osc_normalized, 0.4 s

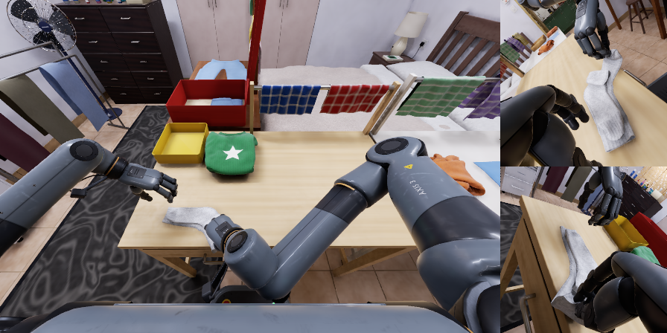R 278 84 830, 4 3 -100, 78 62 4, 0, tips 17 44 121, 24 57 125, 6 57 124, -13 51 121. L 409 295 855, 0 -6 -100, -1 100 -6, 56, tips 17 -10 124, 27 -82 124, 6 -83 125, -16 -83 121. Base. Head 0 50. Camera 127 0 1349, 64 0 -77, 0 -100 0

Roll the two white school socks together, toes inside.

[0.009, 0.003, -0.073, -0.224, 0.257, 0.000, 1.00, 0.000, 0.000, 0.000, 0.000, 0.000, 0.000, 0.000, 0.000, 0.000, 0.000, 0.000, 0.000, 0.000, 0.000, 0.000, 0.000, 0.000, 0.000, -0.16, 0.000, 0.000, 0.000, 0.000, 0.000, 0.000, 0.000, 0.000, 0.000, 0.000, 0.000, 0.000, 0.000, 0.000, 0.000, 0.000, 0.000]
